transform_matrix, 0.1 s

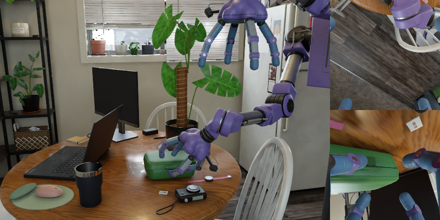R 759 -317 855, 31 -66 -69, 69 -35 64, 84, tips 0 -52 178, 51 0 179, 0 51 179, -52 0 179. L 724 -45 1252, 0 -1 -100, -50 -86 0, 195, tips 0 110 179, 110 0 179, 0 -110 179, -110 0 179. Camera 1389 515 1299, -56 -80 -22, -81 58 -1
right matrix: 0.657 0.689 0.306 0.759 0.670 -0.347 -0.656 -0.317 -0.346 0.636 -0.690 0.855; gripper: 0.084; thumb: 0.000 -0.052 0.178; index: 0.051 0.000 0.179; middle: 0.000 0.051 0.179; ring: -0.052 0.000 0.179
left matrix: 0.865 -0.502 0.004 0.724 -0.502 -0.865 -0.006 -0.045 0.006 0.003 -1.000 1.252; gripper: 0.195; thumb: 0.000 0.110 0.179; index: 0.110 0.000 0.179; middle: 0.000 -0.110 0.179; ring: -0.110 0.000 0.179

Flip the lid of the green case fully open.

right matrix: 0.679 0.671 0.299 0.763 0.609 -0.287 -0.740 -0.322 -0.411 0.684 -0.603 0.851; index: 0.052 0.000 0.179; middle: 0.000 0.052 0.179
left matrix: 0.865 -0.502 0.004 0.723 -0.502 -0.865 -0.006 -0.045 0.006 0.004 -1.000 1.252
